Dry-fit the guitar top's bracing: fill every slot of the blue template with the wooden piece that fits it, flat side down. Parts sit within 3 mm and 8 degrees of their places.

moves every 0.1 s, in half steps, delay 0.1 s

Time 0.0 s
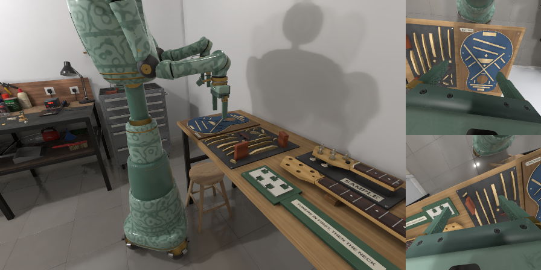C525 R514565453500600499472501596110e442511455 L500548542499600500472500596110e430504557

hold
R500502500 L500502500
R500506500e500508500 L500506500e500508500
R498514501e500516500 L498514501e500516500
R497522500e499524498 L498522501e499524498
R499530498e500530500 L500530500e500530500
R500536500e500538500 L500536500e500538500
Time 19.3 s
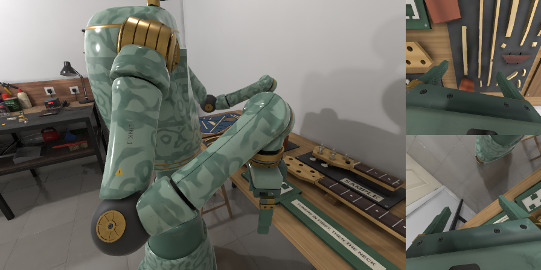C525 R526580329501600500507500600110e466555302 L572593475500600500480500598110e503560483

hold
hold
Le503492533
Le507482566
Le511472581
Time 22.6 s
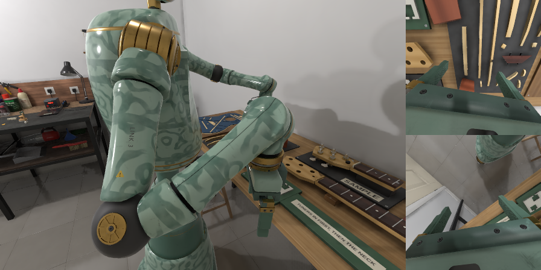C525 R526582329500600500507500600110e466556302 L572593475501600500479500598110e515528519

R500506500e502508496 L500500500
R500506500e500506500
R500506500e500508500
R498508501e500508500
R500508500e500508500
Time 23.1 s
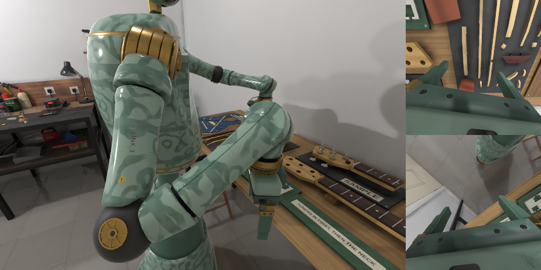C525 R526584328500600500507500600110e466558302 L572593475501600500479500598110e515530520

R500508500e500508500
R500508500e500510500
R498508501e500510500
R500508500e500510500
R500510500e498510501
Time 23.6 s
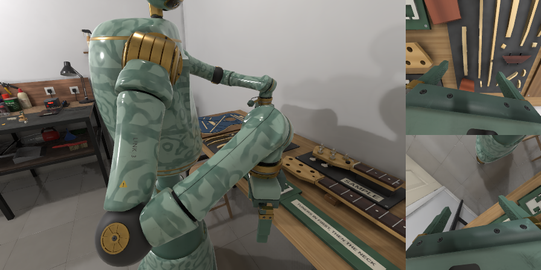C525 R526586329500600500507500600110e466561302 L572593475501600500480500598110e516531521

R500510500e499510498
R497510500e500510500
R497510500e500512500
R500510500e500512500
R500510500e500510500
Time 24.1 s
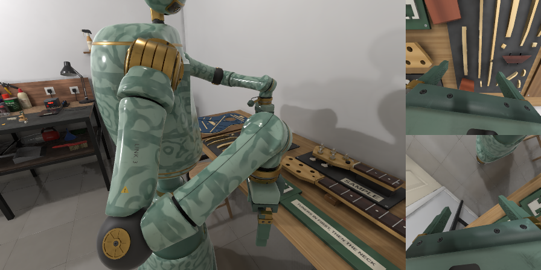C525 R526589328500600500507500600110e466563302 L572593475501600500479500598110e516532522

R500510500e500510500
R498510501e498512501
R500510500e500512500
R500512500e500512500
R500512500e500512500
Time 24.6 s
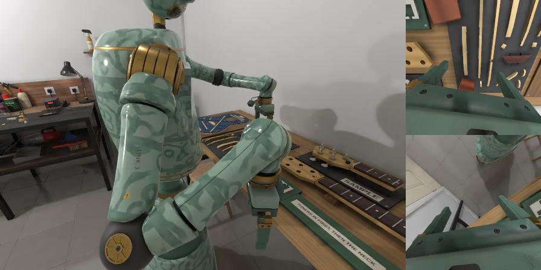C525 R526592328500600500507500600110e466566302 L572593475501600500479500598110e517534522

R498510501e498512501
R500510500e499510498
R500510500e500510500
R499512498e500512500 Le504504502
R500510500e498512501
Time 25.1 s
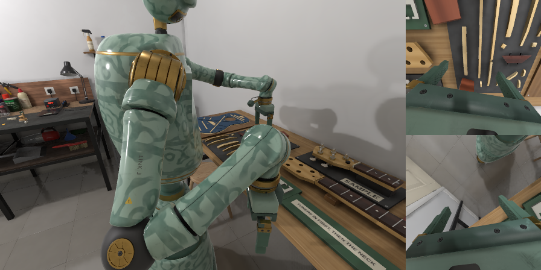C525 R526595329500600500507500600110e466569302 L572593475501600500479500598110e518535523

R498510501e500512500 Le504506502
R498510501e500510500
R499510498e500512500
R500510500e500510500
R500510500e498510501
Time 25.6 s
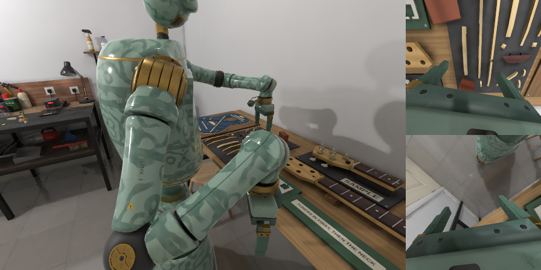C525 R526598328500600500507500600110e466572302 L572593475501600500479500598110e518537524

R500508500e498510501
R499508498e500510500
R498510501e500510500
R500510500e500510500
R500508500e500508500
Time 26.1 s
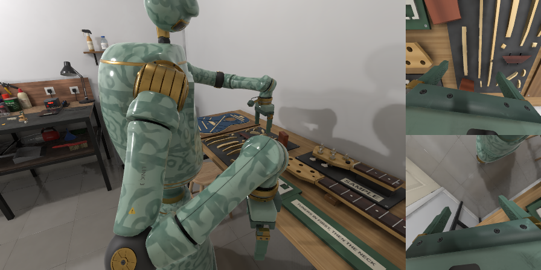C525 R526600329500600500507500600110e466575302 L572593475501600500479500598110e519538525

R500508500e500508500
R498506501e498508501
R498508501e498508501
R499506498e500508500
R499506498e500508500
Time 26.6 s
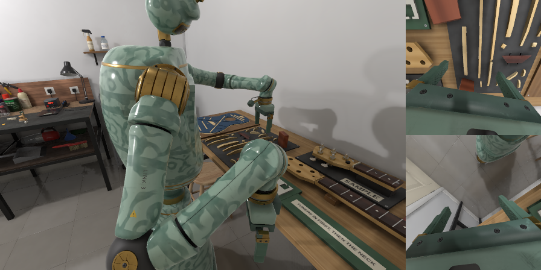C525 R526603329500600500507500600110e466577302 L572593475501600500479500598110e519539525

R500506500e500506500
R500506500e500506500
R498506501e500506500 L498500501
R498504501e500506500
R500504500e500504500
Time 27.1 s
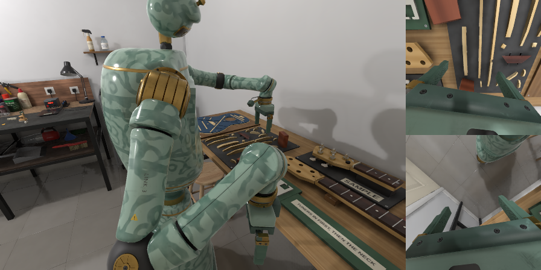C525 R526604329500600500507500600110e466579302 L572593475501600500479500598110e520540526

Re500504500
R499504498 L500500500
hold
R500502500
hold
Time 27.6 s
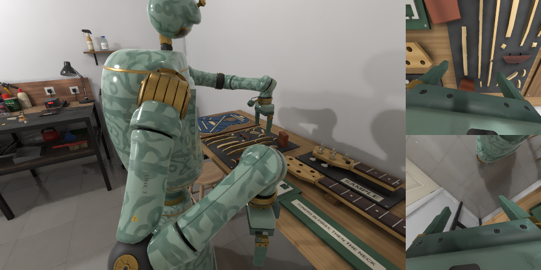C525 R526605328500600500507500600110e465580303 L572593475501600500479500598110e520540526

R500502500
hold
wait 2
L495502494501508502477
L490506485501516502500
L484512474501522502500
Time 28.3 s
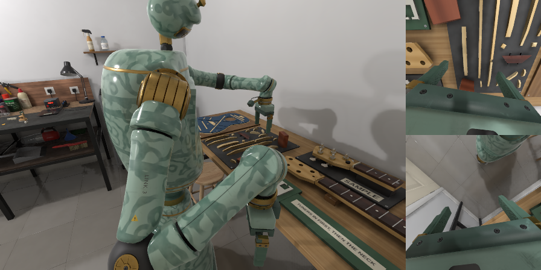C525 R526605328500600500507500600110e465580303 L572594475500600500481500598106e520540525

L481514467498528501500
L477516462498534501500
L478516459500536500500
L476518457500538500500
L475518456500538500500
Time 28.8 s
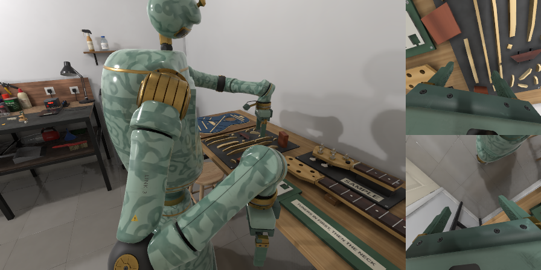C525 R526605328500600500507500600110e465580303 L567597466499600500508500600087e522543522

L475518459500536500500
L476518457499536498500e507528479
L476518457499538498500
L476518457500538500500
L475516459500538500500
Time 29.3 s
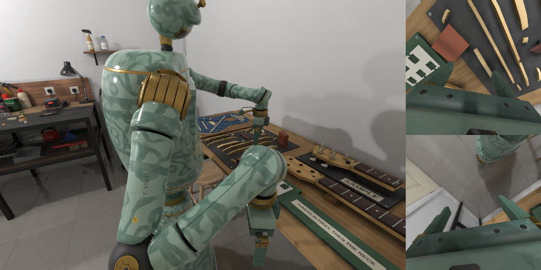C525 R526605328500600500507500600110e466580303 L561602455500600500541500591087e524550517

L475518459500538500500
L475518456498538501500
L476518457498536501500
L479520461500534500500
L481526467500530500500
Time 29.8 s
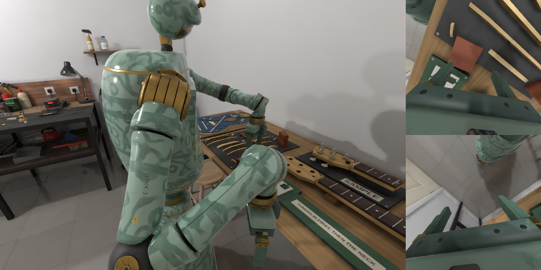C525 R526605328500600500507500600110e466580303 L554607444499600500569501572087e526554510

L484532474500522500500
L489536483500516500500
L493530491e487528490
L498520497499504498500e489522496
L499510498
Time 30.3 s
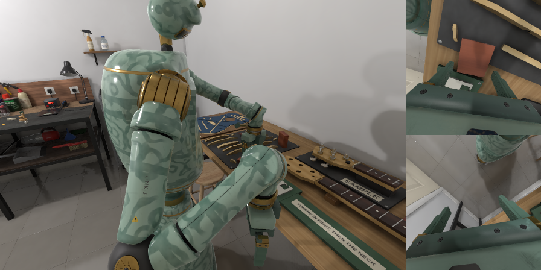C525 R526605328500600500507500600110e466580303 L551615438499600500581500558087e525561505

hold
hold
hold
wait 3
L501502502508500507500
L500504503517500512500
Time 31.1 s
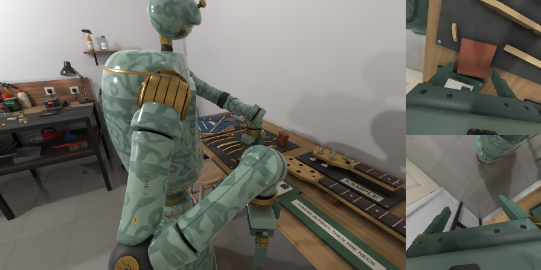C525 R526605328500600500507500600110e466580303 L551617438500600500582500558087e524562505

L500508500524500517500
L499508498528500519500
L500510500532500521500
L498510501532500521500
L498510501529500520500
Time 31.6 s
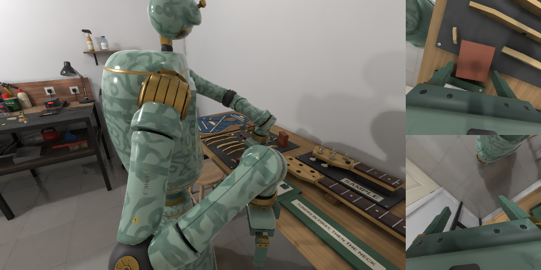C525 R526605328500600500507500600110e466580302 L551619438485597521582500558087e532557492

L500508500529500520500
L500508500529500520500
L500508500527500517500
L500506500516500510500
L498504501
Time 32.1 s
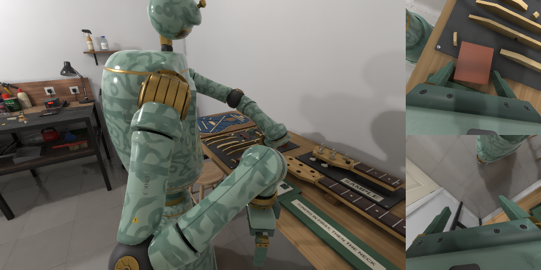C525 R526605328500600500507500600110e466580302 L551621438468584545582500558087e536553474

hold
L498502501500500500500
hold
L500500500500500500460
L500500500500500500460
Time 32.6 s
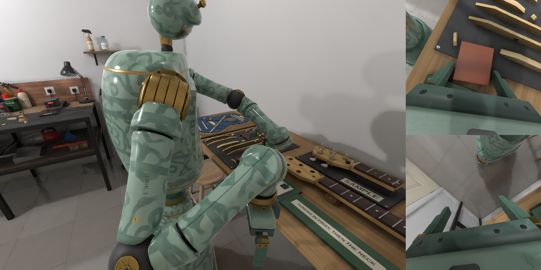C525 R526605328500600500507500600110e466580303 L551622438466582547582500558087e535553471

L500500500500500500460
L500500500500500500490
L500498500500500500490
L498498501502500499490
hold
L500500500
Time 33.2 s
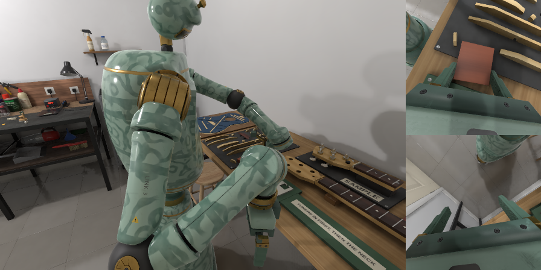C525 R526605328500600500507500600110e466580303 L551622438466581547582500558074e536553471

hold
hold
hold
L498480501499500498500
L497464502496500498500
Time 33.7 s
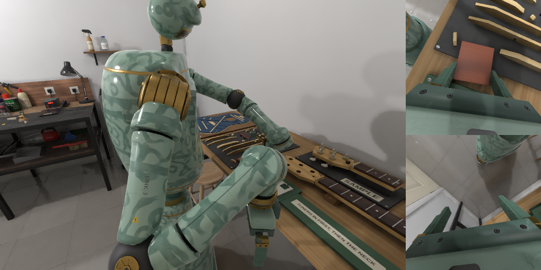C525 R526605328500600500507500600110e466580303 L551622438466581548582500558074e536553471

L497462505489500493500
L493470508480500488500e498496568
L493472511472500481500
L493474513470498478500
R498498501 L491474515468498479500
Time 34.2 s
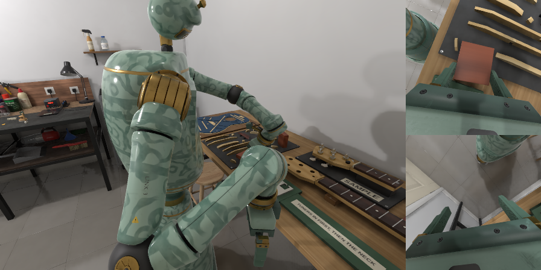C525 R526605328500600500507500600110e466580303 L550614439475590536582500558074e536550485

L490478513468500479500
L492480512470500478500
L492482512470500478500
L492482512467500478500
L491484515467500478500
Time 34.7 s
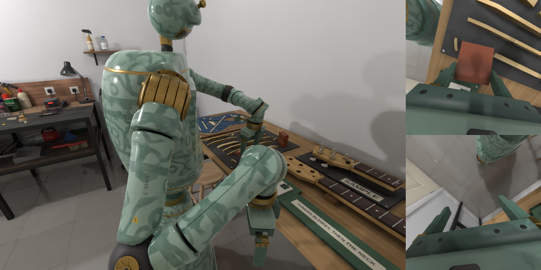C525 R526605328500600500507500600110e466580302 L548608443494599509581500558074e528554506

L491486515468500479500e433536564
L492488512470500478500
L492488512468500477500
L492488512468500477500
L492492512467500478500
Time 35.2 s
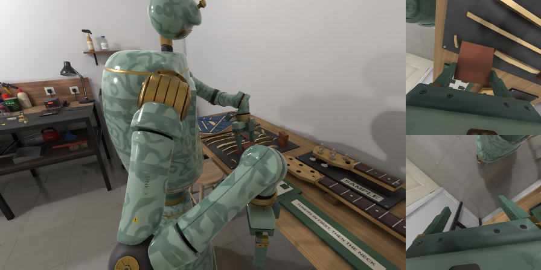C525 R526605328500600500507500600110e466580302 L546605446515597480581500558074e510562523

L492496512468500479500
L491496515468500477500
L490496513468500477500
L492500512467500478500
L493504511467500478500
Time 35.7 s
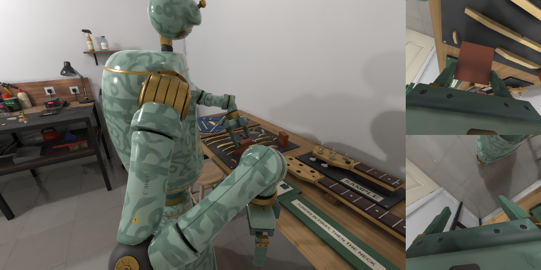C525 R526605329500600500507500600110e466580302 L544603450533582454582500558074e488564536

L493506511469500481500
L493506511473500483500
L496510508478498485500
L497512505483498488500
L497514502
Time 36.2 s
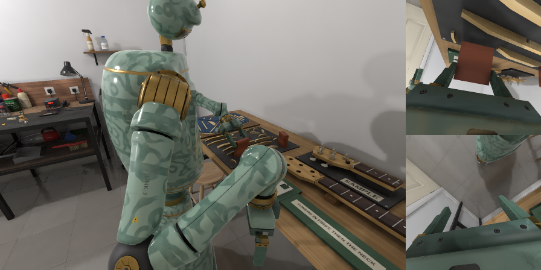C525 R526605329500600500507500600110e466580302 L542605453545562436582500558074e472560543

L498514501496500498500
L500510500
hold
hold
hold
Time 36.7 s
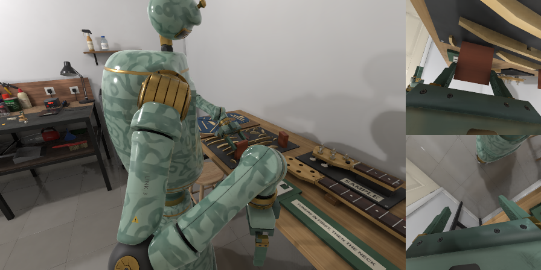C525 R526605329500600500507500600110e466580302 L542608453547558433581500558074e470560543

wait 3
L498500501
L498502501
L500504500
hold
L500502500
L498504501
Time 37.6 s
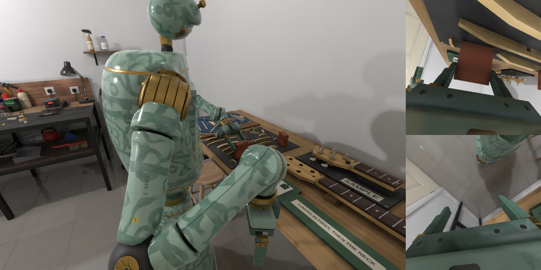C525 R526605329500600500507500600110e466580302 L542609453547558433581500558074e470560543

L497504500
L499504498
hold
L500504500
L500500500
hold
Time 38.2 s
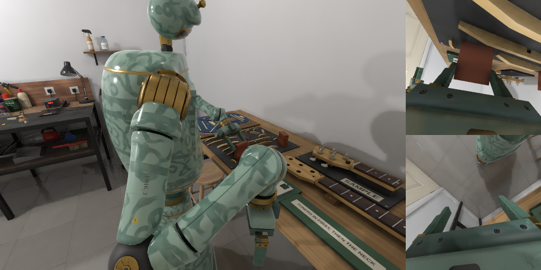C525 R526605328500600500507500600110e466580302 L542610453547558433581500558074e470561543

hold
hold
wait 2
L500500500500500500513
hold
hold
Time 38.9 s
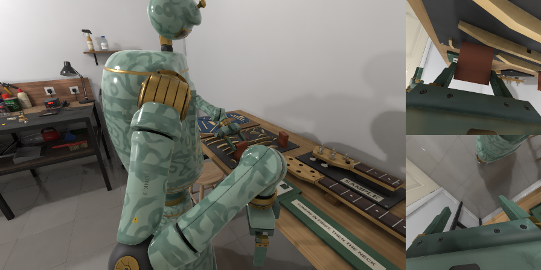C525 R526605329500600500507500600110e466580302 L542610453547558434581500558087e470560543

hold
hold
hold
L495492507
L487482518
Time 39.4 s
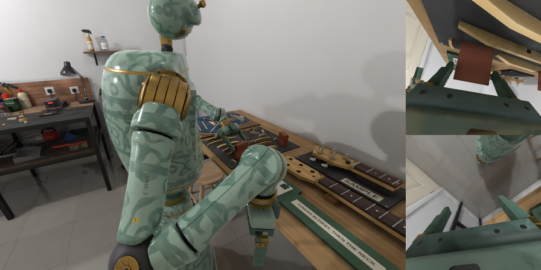C525 R526605329500600500507500600110e466580302 L542610453547558433581500558087e470561543

L481470533501500502500
L484460544505502503500
L494468551512504508500
L512492557521504514500
L521512562527506517500
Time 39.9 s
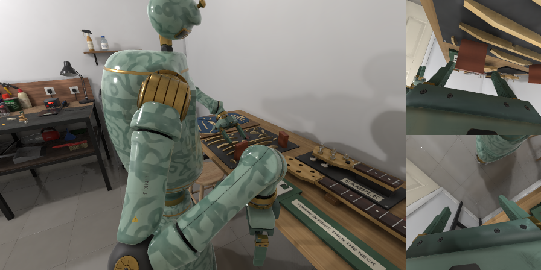C525 R526605329500600500507500600110e466580302 L539603462545562436582500557087e468547549

L526518564528506519500
L524520565528506519500
L524518565529506518500
L525518567531506519500
L527518566531506519500
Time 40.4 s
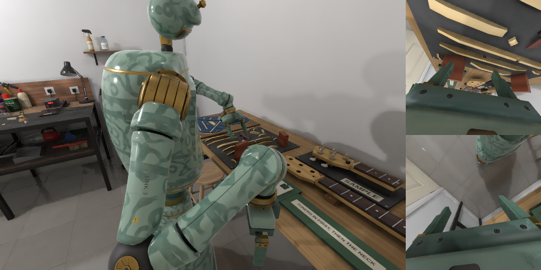C525 R526605329500600500507500600110e466580302 L545607479530582451585500553087e473544549

L525518567529506518500
L525516567531506516500
L525516567531506516460
L526516568531506516460
L525516567530506515467
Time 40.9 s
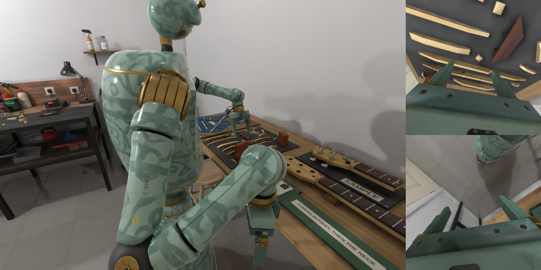C525 R526605329500600500507500600110e466580302 L552611496514596474588500548073e483546547

L523514564531506513500
L520512553527506512500
L515514542520504509500
L511514527515502506500
L505514516
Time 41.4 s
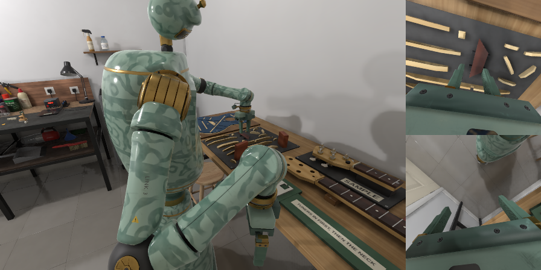C525 R526605328500600500507500600110e466580302 L557615511501600496590500543040e492549543

L502510509
hold
L500500500
hold
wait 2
L503506500501500502500
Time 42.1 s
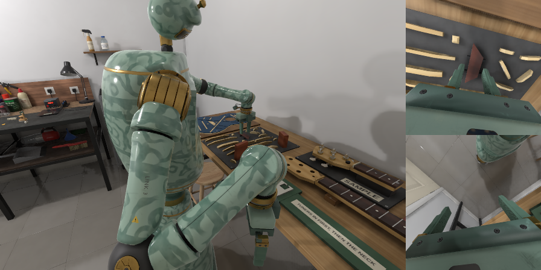C525 R526605329500600500507500600110e466580302 L558617513500600500590500543040e493550542

L506512501
L504518499
L500518500
L498514501
L498508501
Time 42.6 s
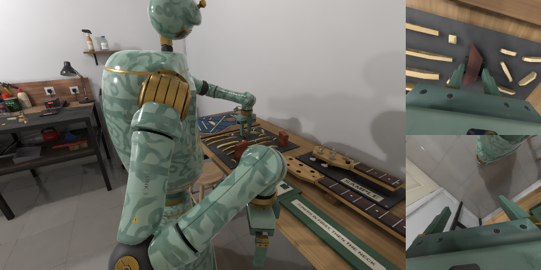C525 R526605329500600500507500600110e466580302 L559621513499600500590500543040e494551541

hold
L500500500
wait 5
L500500500500500500460
hold
hold
